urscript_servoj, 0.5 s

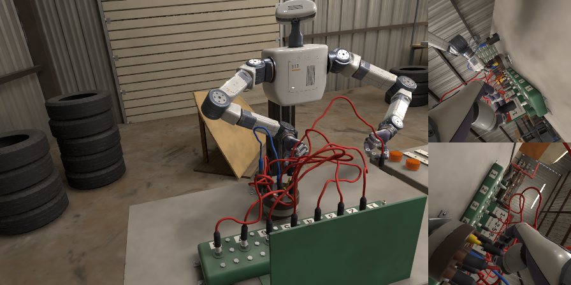R joints 74 51 -119 124 -25 -91 33, 529 -270 179, 66 -73 -19, 74 67 -2, 13, tips 15 33 124, 23 61 125, 7 61 125, -10 43 56, -22 42 51. L joints 41 55 -74 107 11 8 -39, 550 100 151, 92 -34 -22, 35 94 1, 13, tips 15 -32 124, 24 -60 125, 6 -60 125, -10 -43 56, -22 -42 51. Torso joints 820. Base. Camera 1391 -717 674, -91 18 -37, 23 97 -9
servoj([1.2832, 0.8901, -2.0847, 2.1720, -0.4329, -1.5803, 0.5770]) # right
rq_move(220) # right
set_thumb([0.015, 0.033, 0.124]) # right
set_index([0.023, 0.061, 0.125]) # right
set_middle([0.007, 0.061, 0.125]) # right
set_ring([-0.010, 0.043, 0.056]) # right
set_little([-0.022, 0.042, 0.051]) # right
servoj([0.7147, 0.9662, -1.2885, 1.8661, 0.1986, 0.1378, -0.6784]) # left
rq_move(220) # left
set_thumb([0.015, -0.032, 0.124]) # left
set_index([0.024, -0.060, 0.125]) # left
set_middle([0.006, -0.060, 0.125]) # left
set_ring([-0.010, -0.043, 0.056]) # left
set_little([-0.022, -0.042, 0.051]) # left
set_torso([0.820])
set_base([0.000, 0.000, 0.0000])

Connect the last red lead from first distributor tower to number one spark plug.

servoj([1.3149, 0.8992, -2.1070, 2.1625, -0.4211, -1.5553, 0.5956]) # right
rq_move(253) # right
set_thumb([0.018, 0.050, 0.118]) # right
set_index([0.022, 0.053, 0.122]) # right
set_middle([0.006, 0.053, 0.122]) # right
set_little([-0.021, 0.042, 0.051]) # right
servoj([0.7197, 0.9453, -1.2869, 1.8553, 0.1970, 0.1276, -0.6783]) # left
rq_move(255) # left
set_thumb([0.017, -0.049, 0.119]) # left
set_index([0.022, -0.053, 0.123]) # left
set_middle([0.006, -0.050, 0.121]) # left
set_ring([-0.010, -0.042, 0.056]) # left
set_torso([0.819])
set_base([0.000, 0.000, 0.0001])
